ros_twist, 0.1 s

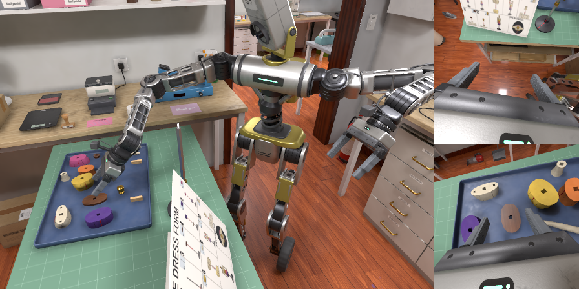R 617 -435 79, 52 -45 -72, -67 -75 -2, 78. L 369 322 285, 50 -42 -76, -77 -62 -16, 110. Base. Camera 1057 302 751, -73 -40 -56, -48 88 0

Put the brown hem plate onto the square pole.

right_twist: {linear: {x: -0.001, y: -0.010, z: 0.006}, angular: {x: -0.05, y: -0.01, z: 0.03}}
right_gripper: {position: 0.078}
left_twist: {linear: {x: 0.000, y: 0.000, z: 0.000}, angular: {x: 0.00, y: 0.00, z: 0.00}}
left_gripper: {position: 0.110}
cmd_vel: {linear: {x: 0.000, y: 0.000}, angular: {z: 0.00}}
